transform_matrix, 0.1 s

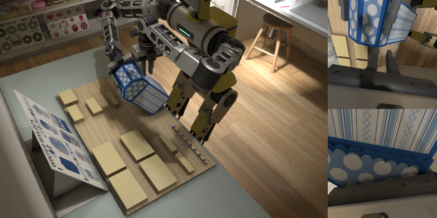R 404 25 224, 14 99 0, -95 14 29, 105. L 354 81 273, 3 0 -100, -99 12 -3, 19. Base. Camera 854 924 1018, -41 -59 -70, -83 56 2
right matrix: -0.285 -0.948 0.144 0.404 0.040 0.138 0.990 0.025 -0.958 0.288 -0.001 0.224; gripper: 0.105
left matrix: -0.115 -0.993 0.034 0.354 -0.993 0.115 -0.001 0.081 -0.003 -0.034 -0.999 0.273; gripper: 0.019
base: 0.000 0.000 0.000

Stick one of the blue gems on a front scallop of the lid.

right matrix: -0.286 -0.947 0.145 0.404 0.041 0.138 0.990 0.025 -0.957 0.289 -0.001 0.226; gripper: 0.070
left matrix: -0.088 -0.996 0.024 0.335 -0.996 0.089 0.001 0.125 -0.003 -0.024 -1.000 0.238
